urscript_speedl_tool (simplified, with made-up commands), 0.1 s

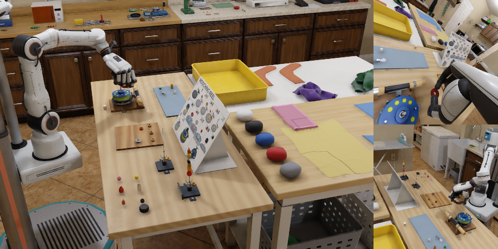R -342 855 1986, 1 100 -1, 86 -1 -51, 10, tips 24 43 155, 25 86 157, 9 63 91, -14 59 82, -31 58 74. Base. Camera 999, -1 48 88, 100 2 0

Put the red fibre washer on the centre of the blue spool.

speedl(in_tool([0.126, -0.179, -0.025, 0.01, -0.02, -0.17]), a=5)
rq_move(255)
set_thumb([0.000, 0.000, 0.000])
set_index([0.000, 0.000, 0.000])
set_middle([0.000, 0.000, 0.000])
set_ring([0.000, 0.000, 0.000])
set_little([0.000, 0.000, 0.000])
set_base([0.000, 0.000, 0.00])
